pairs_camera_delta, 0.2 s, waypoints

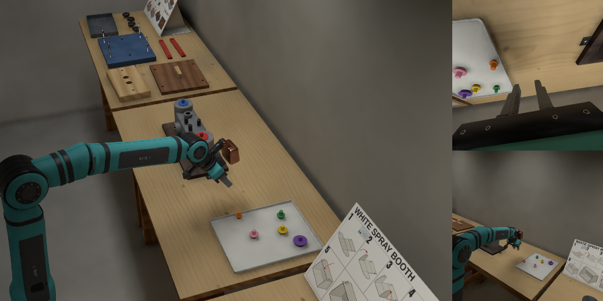R -1 107 1958, 49 52 70, -46 -52 71, 30. Camera 2167, 0 -81 -58

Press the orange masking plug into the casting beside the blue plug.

position x=+31 y=+56 z=-23 rotation rx=-0.5 ry=+0.5 rz=+0.0
